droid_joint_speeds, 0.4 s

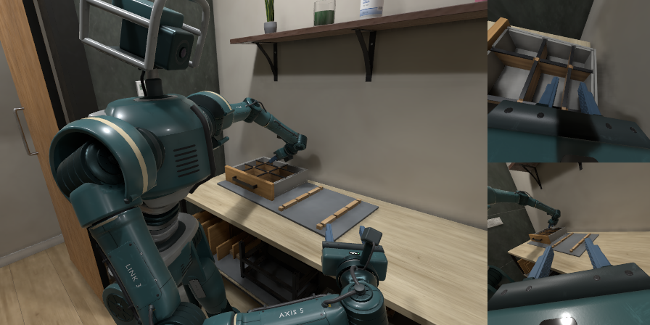R joints 29 13 -21 80 -70 78 -76, 473 1 1049, -11 99 1, 99 11 0, 60. L joints 75 85 -118 60 67 -85 -46, 141 772 932, -68 42 -60, 52 85 0, 38. Torso joints 475. Base. Camera 440 -565 1411, -31 89 -34, 95 31 -5

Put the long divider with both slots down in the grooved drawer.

[0.00, 0.00, 0.00, 0.00, 0.00, 0.00, 0.00, 0.45, 0.28, 0.73, 0.49, 1.12, -0.67, -0.57, -0.20, 0.40, 0.000, 0.000, 0.000, 0.000]
